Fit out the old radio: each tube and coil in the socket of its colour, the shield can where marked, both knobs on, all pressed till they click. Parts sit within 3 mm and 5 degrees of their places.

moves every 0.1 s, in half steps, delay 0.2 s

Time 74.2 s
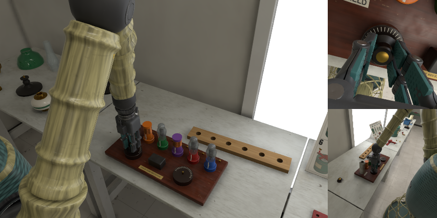C538 R453696443500600500583500445029e465537378

R498524499e502512520
R498528499e497512523
R498532499e496512525
Re497514526
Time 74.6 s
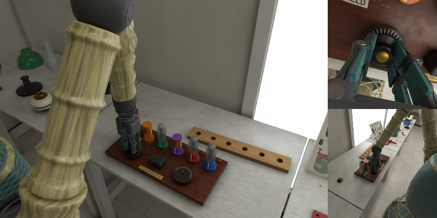C538 R453697443500600500583500445029e466538380

hold
R498522499
R498512499
R498504499
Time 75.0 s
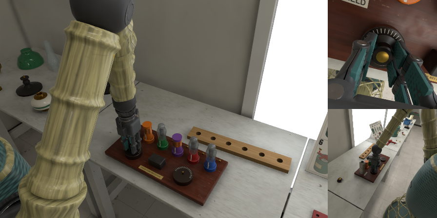C538 R453697443500600500583500445029e465538380

R498498499
R498496499
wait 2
R498498499500500500513
hold
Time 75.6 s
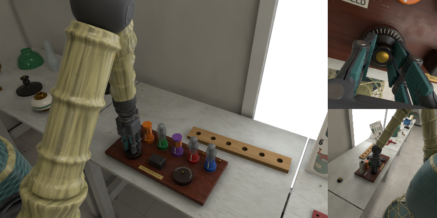C538 R453697443500600500583500445029e465538379

R498496499
R500492500499500502511
R499474502
R493456505e508486465
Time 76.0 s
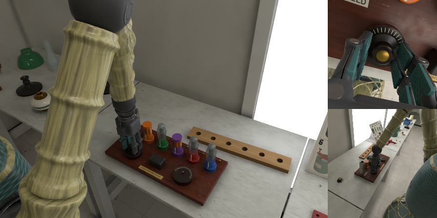C538 R453697443500600500583500445045e465538379

R479452519e497488475
R466460537e485494496
R448476556e472502526
R433488567e464508548
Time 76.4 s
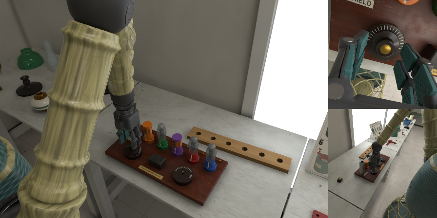C538 R450688445500600500583500445052e464535374

R428502573e458516561
R432510576e459522567
R439512579e465528566
R448512587e470532566
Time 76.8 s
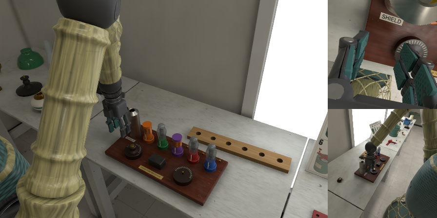C538 R436686460500600500583500445052e455538386

R462514592e479538568
R475514595e486542566
R491514598e495546560
R505514599e502550558
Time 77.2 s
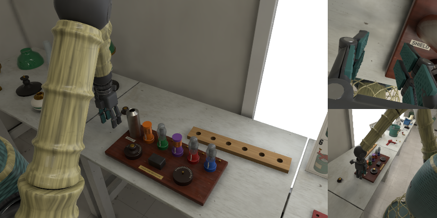C538 R426689479500600499583500445052e450546401

R517512601e508552557
R524514598e510554554
R526516595e510556552
R526518590e508558550
